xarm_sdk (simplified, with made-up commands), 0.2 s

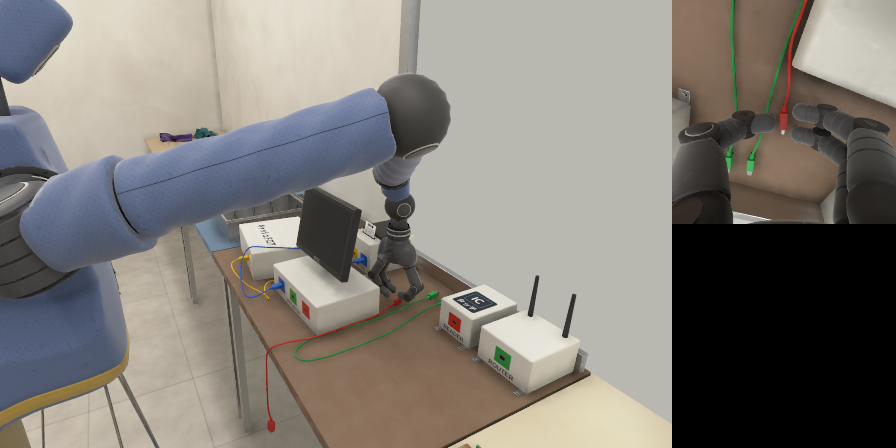R 832 -124 33, 1 0 -100, -27 96 0, 18, tips 0 -21 159, 15 19 160, -15 20 160. Base. Camera 159 -929 658, 48 80 -37, 86 -52 0
arm.set_servo_cartesian([832.4, -123.8, 32.8, 180.0, 0.4, -164.1])
arm.set_gripper_position(100)
arm.move_thumb(0.0, -20.9, 158.6)
arm.move_index(15.2, 19.2, 160.1)
arm.move_middle(-15.2, 19.6, 160.1)
base.move(0.0, 0.0, 0.0)

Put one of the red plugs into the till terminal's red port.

arm.set_servo_cartesian([841.7, -121.2, 21.7, 180.2, 0.3, -163.5])
arm.set_gripper_position(102)
arm.move_thumb(0.0, -21.1, 158.8)
arm.move_index(15.2, 19.5, 160.3)
arm.move_middle(-15.2, 19.9, 160.3)
